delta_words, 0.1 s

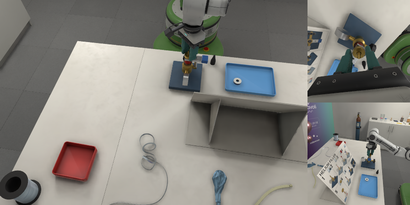R 115 686 682, 0 100 0, -52 0 85, 37. Base. Camera 829, -3 83 56, 100 3 0

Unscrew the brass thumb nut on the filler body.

R left 1 near 1 cw 2 open 7
